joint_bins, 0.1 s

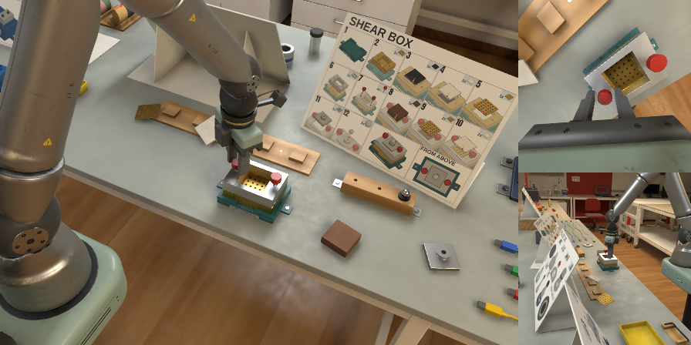R joints 27 22 4 122 -3 36 -169, 424 -164 87, 0 0 -100, -53 -85 0, 34. Torso joints 529. Base. Camera -204 -481 802, 63 27 -73, 43 -90 5

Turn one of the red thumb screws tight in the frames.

128 128 128 128 128 128 128 0 128 128 128 128
